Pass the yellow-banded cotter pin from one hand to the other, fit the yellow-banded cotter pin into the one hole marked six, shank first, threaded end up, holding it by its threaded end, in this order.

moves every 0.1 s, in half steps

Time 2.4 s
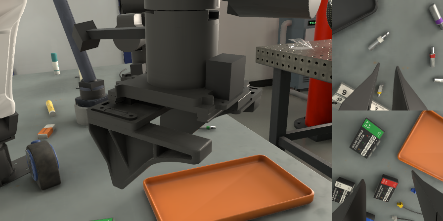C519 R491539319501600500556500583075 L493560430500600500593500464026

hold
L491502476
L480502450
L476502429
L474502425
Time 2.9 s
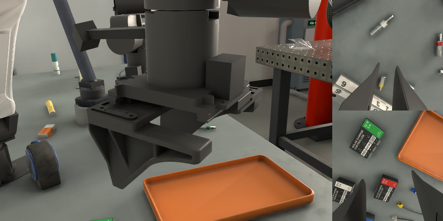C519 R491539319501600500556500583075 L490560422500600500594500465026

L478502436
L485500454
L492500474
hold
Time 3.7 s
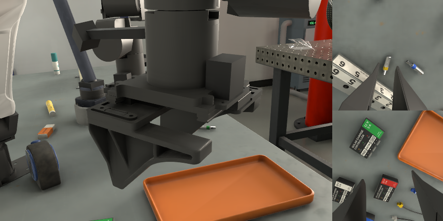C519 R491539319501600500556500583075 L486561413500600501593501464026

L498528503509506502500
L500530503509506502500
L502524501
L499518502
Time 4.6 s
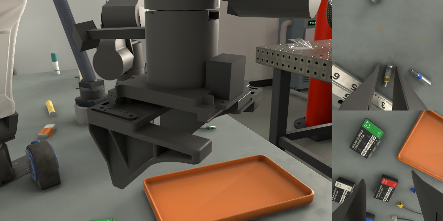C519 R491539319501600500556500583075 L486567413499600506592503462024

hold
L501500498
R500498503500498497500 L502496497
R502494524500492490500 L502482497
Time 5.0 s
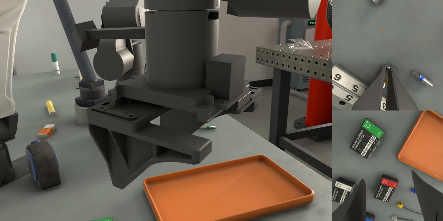C519 R491539319501600500556500583075 L486567413498600506592504462008

R505488549500484477500 L502464497499502502500
R512482577500472460500 L511442496495504514500
R517478593501462448500 L523428492489508524500
R518476602501454443500 L538428489482512534500
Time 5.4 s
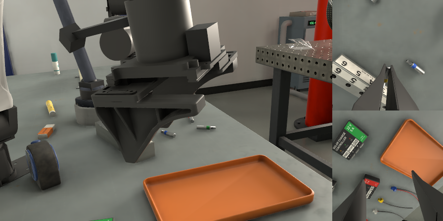C519 R493536332523597502541488590075 L488557412490599503591510459008

R519476604501452443500 L551438486477514538500
R519474604501450443500 L564450485469516537500
R518474602502450444500 L571458486466516535500
R517474600502450444500 L571464486461516531500
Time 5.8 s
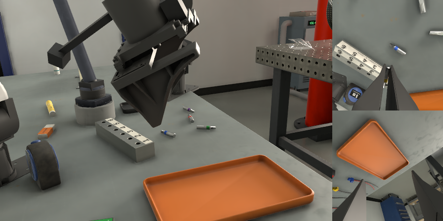C519 R496531351554583515505479598075 L499548410467594488582522448008

R516474602502448444500 L569464482460516527500
R514474601501448446500 L569466482455516523500
R515474599501446446500 L567466481453516519500
R519480594503448447500 L561464476452514514500
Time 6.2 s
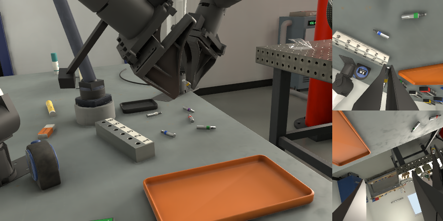C519 R499526370571560537466483592075 L512541406450581468573518434008

R523486592501448448500 L551464466452512511500
R531494581502454454500 L527470458458510509500
R537502568502464464500 L501478456468508503500
R536508552501476478500 L483486462479504502500
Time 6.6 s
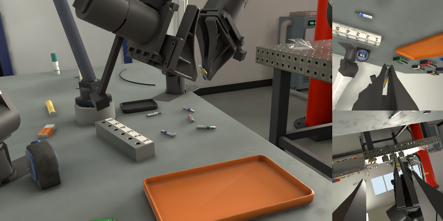C519 R505525385571538559437497578075 L518536399444567452567503426008

R529510537500488490500 L480492473
R518506523 L486496485
R507504510
hold
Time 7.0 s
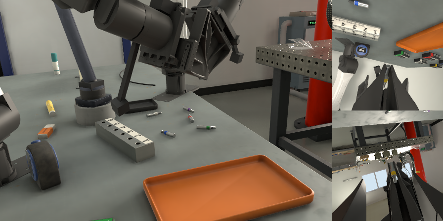C519 R509526390570535563433500574075 L515535396443565449567501426008

hold
R502494507501500498460
R506490515501500498460
R509484522500500500466
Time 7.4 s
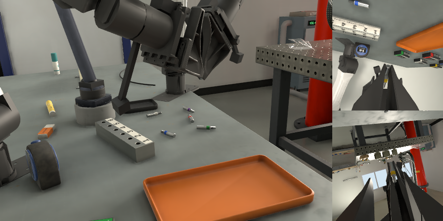C519 R509526392570534563433500574040 L515535396443564449567500426008

R511482526
R510488520
R509496514
R506500509
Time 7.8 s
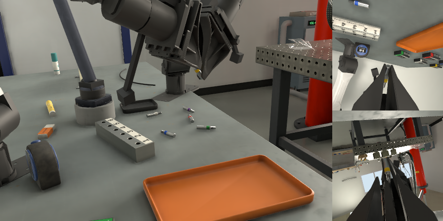C519 R511523396570535563433500574028 L515535396443564449567500426008

hold
hold
hold
R503496500501502498472
hold
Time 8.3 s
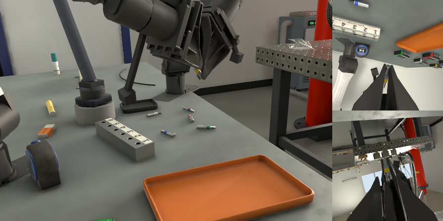C519 R511523396570535563433500574019 L515535396443564449567500426008

hold
hold
hold
L500500500498502499540
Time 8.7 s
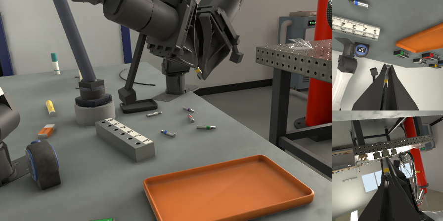C519 R511523396570534563433500574005 L515535396443565449567501426008

L500500500498502499540
L500500500498502499540
L500500500500500500539
hold
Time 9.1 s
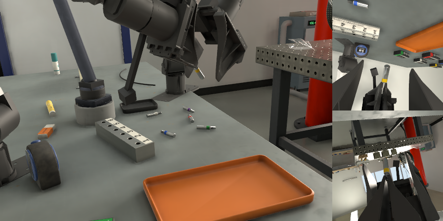C519 R511523396570534563433500574004 L515535396443565449567500426074

hold
L507494510500502500500
L522482527500506497500
R488500503498500506500 L517478538497516490500
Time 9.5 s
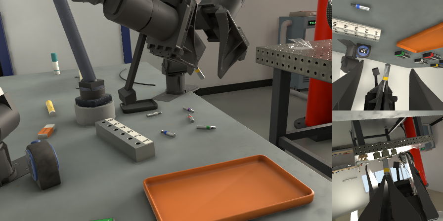C519 R511523396570534563433500574004 L517533399443565450565499424075

R464506511496498515500 L492484537496530482500
R432514521491496528500 L467496527497542478500
R400522530484494541500 L452504517496548475500
R379526534475492546500 L448508509495548476500
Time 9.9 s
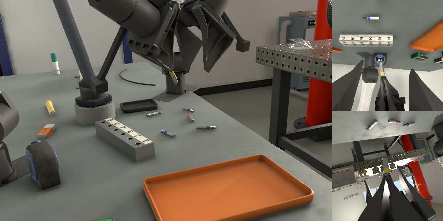C519 R497526401559552562432490573004 L512532403441573464542489410075

R369528534465490546500 L448512506495550476500
R367532533459488541500 L449512504496550479500
R371534528453488535500 L451510505494550481500
R387538527454488525500 L454510505496548482500
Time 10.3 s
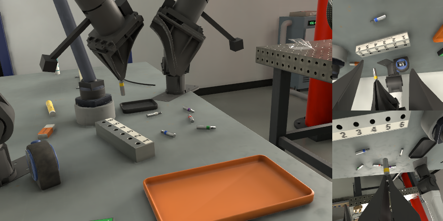C519 R476532407540577550430490571004 L503534404442579478513483402075

R411540525459488514500 L461510505496542485500
R441542525472492507500 L468510503498534489500
R469542521486496502500 L476508502498524493500
R488530516494498501500 L484506501498516496500
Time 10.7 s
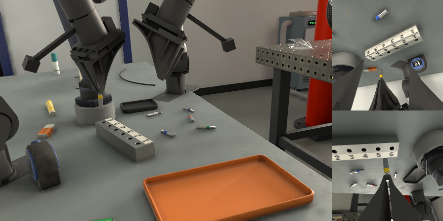C519 R463540412531588535427499568004 L496536405445583490488480403075

R498516509
hold
R502502501 L500500500
hold
R500504503
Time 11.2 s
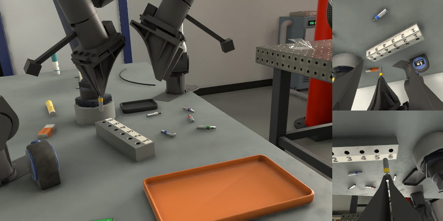C519 R462541413531588535426499567004 L496536405445583491486480403075

R501510508501500496500
R500514513502502494500
R499516514502502494500
R499516514
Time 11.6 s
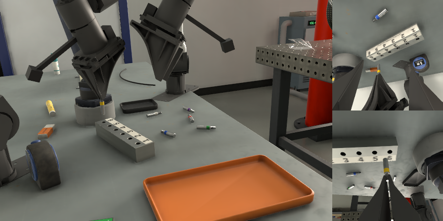C519 R462544415534587535427501568004 L496536405445583491486480403075

R496514512
R496512509501500498500
R497510508
R498506506
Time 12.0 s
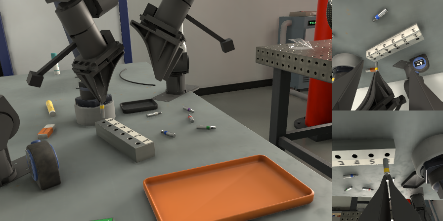C519 R461546416534587536427501568004 L496536405445583491486480403075

hold
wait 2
R500502500
R499504502
R498506503
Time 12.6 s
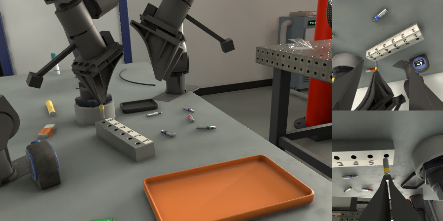C519 R461547416534587536426501568004 L496536405445583491486480403075

R499508504
R500508503
R502508501
R502508501
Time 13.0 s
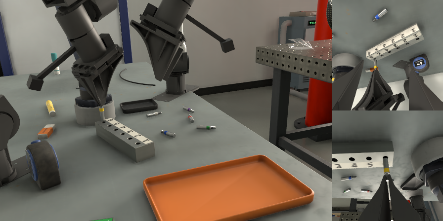C519 R461548417534587536426501568004 L496536405445583491486480403075

R500508503
R502510504
R502512504
R503512502
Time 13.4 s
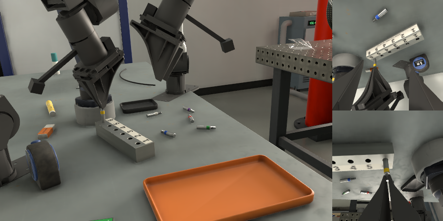C519 R461550417534587536426501568004 L496536405445583491486480403075

R502512501
R502512501501500498500
R502514501
R502514501
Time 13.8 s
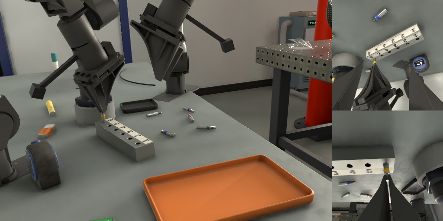C519 R461552417535587536426501568004 L496536405445583491486480403075

R502512501
R502512501
R502512501
R502510501
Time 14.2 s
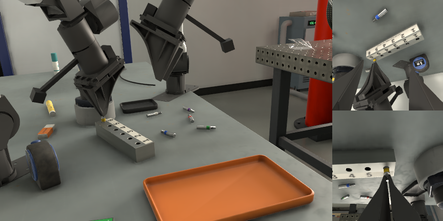C519 R461554417535587536427501568004 L496536405445583491486480403075

R502500501 L500500500
hold
hold
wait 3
R500500503500500500526
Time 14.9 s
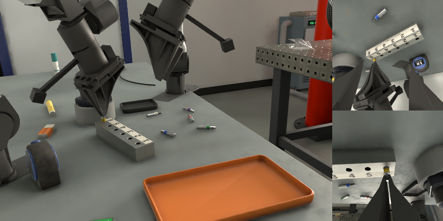C519 R461554417535587536427501568005 L496536405445583491486480403075

hold
hold
hold
R498488499
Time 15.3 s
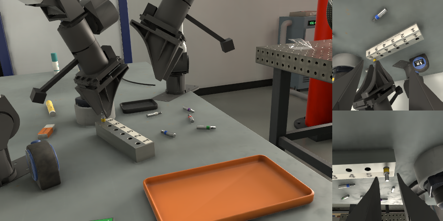C519 R461554417535587536427501568030 L496536405445583491486480403075

R494468491
R484442478
R474416465
R471408458
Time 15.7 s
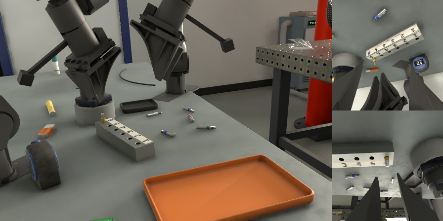C519 R459544414535586536427501568030 L496536405445583491486480403075

R474416455
R477432460
R485450471500498500500
R490468480
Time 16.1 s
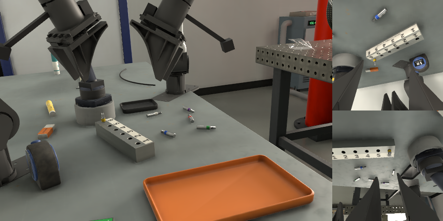C519 R454530407535586536427501568030 L496536405445583491486480403075

hold
R498494496
hold
hold
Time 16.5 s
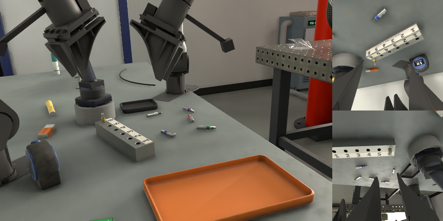C519 R454529406535586536427501568030 L496536405445583491486480403075

hold
hold
hold
hold
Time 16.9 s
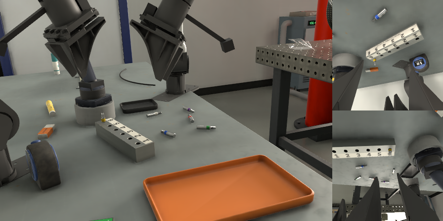C519 R454529406535586536427501568030 L496536405445583491486480403075

hold
hold
hold
hold
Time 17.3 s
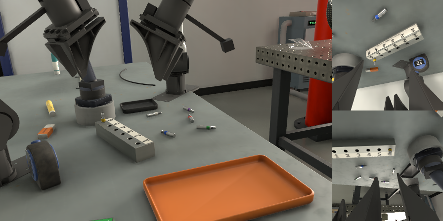C519 R454529406535586536427501568030 L496536405445583491486480403075

done
